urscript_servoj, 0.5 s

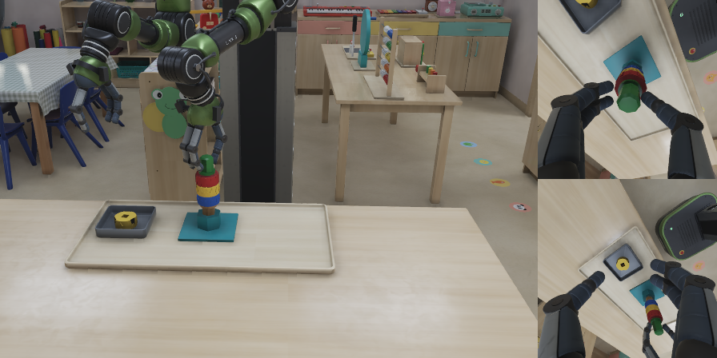R joints 14 -2 112 -11 -71 -164, 494 -341 253, 0 0 -100, -87 49 1, 63, tips 0 -41 146, 12 39 147, -12 39 146. L joints -34 44 32 -2 -111 -3, 551 -86 182, 7 -4 -100, -80 60 -8, 38, tips 0 28 145, 12 -27 147, -12 -27 147. Torso joints 812. Base. Camera 1701 101 671, -91 -3 -42, -4 100 1
servoj([0.2364, -0.0346, 1.9493, -0.1854, -1.2435, -2.8645]) # right
rq_move(128) # right
set_thumb([0.000, -0.041, 0.146]) # right
set_index([0.012, 0.039, 0.147]) # right
set_middle([-0.012, 0.039, 0.146]) # right
servoj([-0.5860, 0.7675, 0.5614, -0.0419, -1.9422, -0.0575]) # left
rq_move(179) # left
set_thumb([0.000, 0.028, 0.145]) # left
set_index([0.012, -0.027, 0.147]) # left
set_middle([-0.012, -0.027, 0.147]) # left
set_torso([0.812])
set_base([0.000, 0.000, 0.0000])

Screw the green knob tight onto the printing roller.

servoj([0.2375, -0.0349, 1.9497, -0.1844, -1.2435, -2.8654]) # right
set_thumb([0.000, -0.040, 0.146]) # right
set_index([0.012, 0.040, 0.147]) # right
set_middle([-0.012, 0.040, 0.147]) # right
servoj([-0.4904, 0.5791, 0.9018, 0.5791, -1.6925, 1.2311]) # left
rq_move(178) # left
set_middle([-0.012, -0.026, 0.146]) # left
